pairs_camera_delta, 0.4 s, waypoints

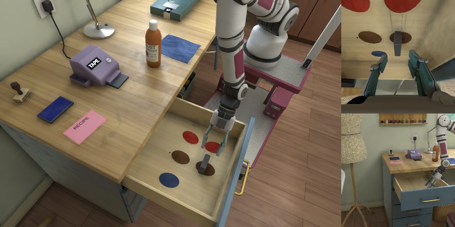R 164 134 853, -30 91 29, 90 37 -22, 53. Camera 856, 5 -63 -78

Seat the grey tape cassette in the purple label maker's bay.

position x=-5 y=+32 z=+34
